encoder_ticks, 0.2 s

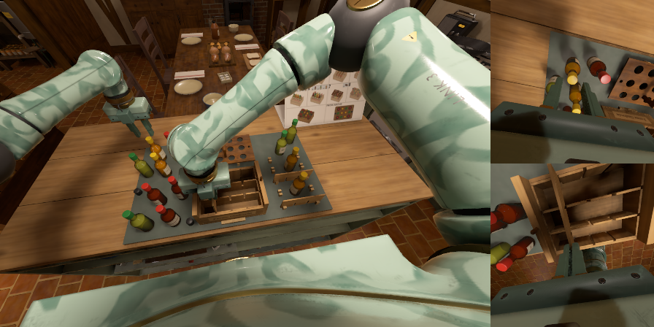R joints 109 -3 -118 107 117 -69 122, 314 50 145, 0 0 -100, 1 -100 0, 3. L joints 81 32 -76 62 114 -112 65, 582 272 165, -1 1 -100, 0 -100 -1, 34. Torso joints 427. Base. Camera 110 -11 574, 57 -9 -82, -16 -99 0
3291,2014,709,3263,3385,1264,3437,3,2970,2412,1178,2751,3342,776,2787,34,427,0,0,2048

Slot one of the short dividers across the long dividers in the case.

3287,2013,707,3259,3381,1265,3436,0,2970,2412,1178,2752,3343,775,2787,34,427,0,0,2048
